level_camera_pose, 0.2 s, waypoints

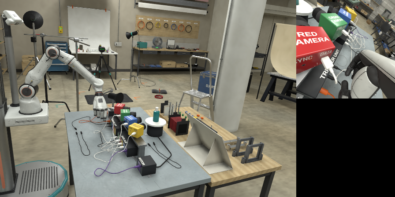R -309 757 1679, 2 99 10, 31 9 -95, 6, tips 25 47 154, 25 87 156, 9 61 102, -14 57 92, -30 56 82. Base. Camera 836, 2 31 95, 100 -8 0
R423689670502599510531509405006t500500500i500500500m500500500r500500500l500500500 B500500500

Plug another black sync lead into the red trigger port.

R422689669502599510531509405010t500497501i500502501m500500503r500501502l499501501
